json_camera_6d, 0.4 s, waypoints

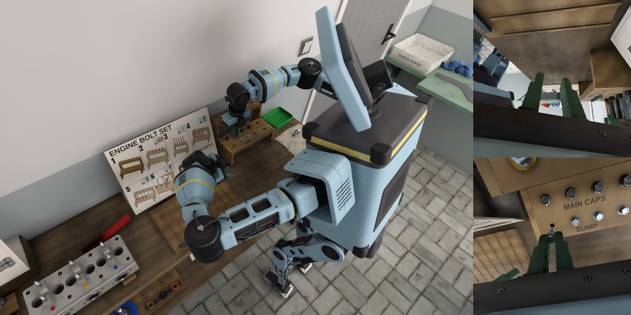R -7 -102 1184, -6 65 76, 77 -45 45, 11. L -32 62 1119, 53 21 82, -37 -81 45, 26. Base. Camera 1002, 7 -65 -76
{"right": {"position": [-0.007, -0.102, 1.184], "rotation": [-0.634, -0.612, 0.474, 0.771, -0.448, 0.452], "gripper": 0.011}, "left": {"position": [-0.032, 0.062, 1.119], "rotation": [-0.759, 0.543, 0.358, -0.371, -0.814, 0.447], "gripper": 0.026}, "base": [0.000, 0.000, 0.000]}

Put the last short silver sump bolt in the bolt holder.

{"right": {"position": [-0.007, -0.096, 1.188], "rotation": [-0.633, -0.614, 0.471, 0.771, -0.447, 0.453], "gripper": 0.000}, "left": {"position": [-0.032, 0.062, 1.119], "rotation": [-0.759, 0.543, 0.359, -0.371, -0.814, 0.447], "gripper": 0.026}, "base": [0.000, 0.000, 0.000]}
